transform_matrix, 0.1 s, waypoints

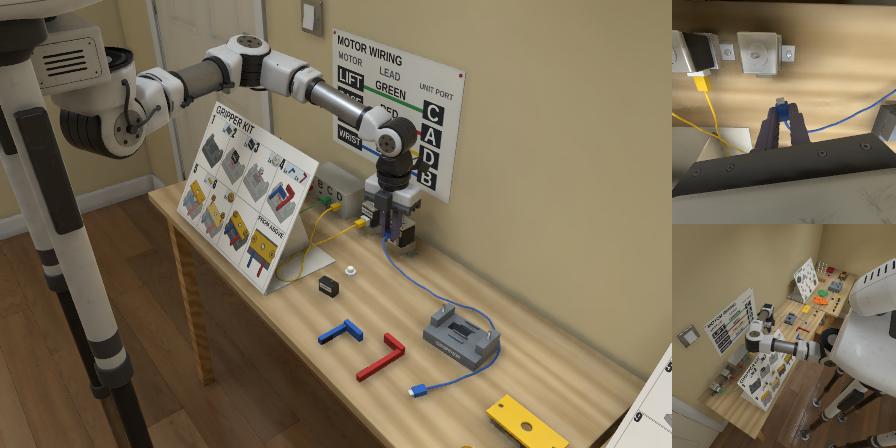R 714 -207 89, 1 0 -100, 24 -97 0, 15. Base. Camera 10 -909 766, 52 65 -55, 78 -62 0
matrix: 0.971 0.238 0.006 0.714 0.238 -0.971 0.003 -0.207 0.006 -0.002 -1.000 0.089; gripper: 0.015
base: 0.000 0.000 0.000

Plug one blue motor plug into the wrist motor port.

matrix: 1.000 -0.003 0.006 0.717 -0.004 -1.000 0.009 -0.171 0.006 -0.009 -1.000 0.051; gripper: 0.000
